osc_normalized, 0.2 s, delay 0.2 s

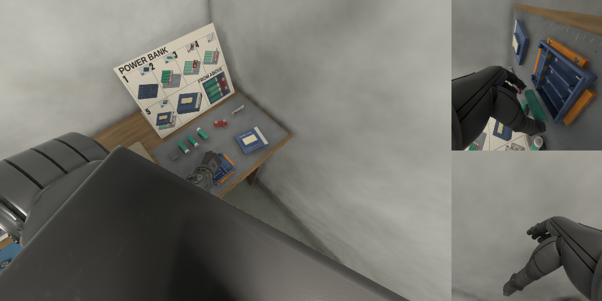R 495 -47 637, 57 77 -27, 78 -62 -13, 81, tips 13 -10 103, 18 89 104, 3 90 105, -11 90 102, -24 88 86. L 312 216 46, 24 60 -77, -93 38 0, 40, tips 13 -3 105, 13 -75 106, 5 -38 53, -8 -36 47, -18 -35 43. Base. Head 28 63. Camera 108 29 666, 40 21 -89, 47 -88 0

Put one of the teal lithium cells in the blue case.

[0.000, 0.000, 0.000, 0.000, 0.000, 0.000, -1.00, 0.000, 0.000, 0.000, 0.000, 0.000, 0.000, 0.000, 0.000, 0.000, 0.000, 0.000, 0.000, 0.000, 0.000, 0.000, 0.002, -0.004, -0.045, 0.004, -0.005, 0.007, 0.38, 0.000, 0.000, 0.000, 0.000, 0.000, 0.000, 0.000, 0.000, 0.000, 0.000, 0.000, 0.000, 0.000, 0.000, 0.000, 0.000, 0.000, 0.000, 0.000, 0.000]
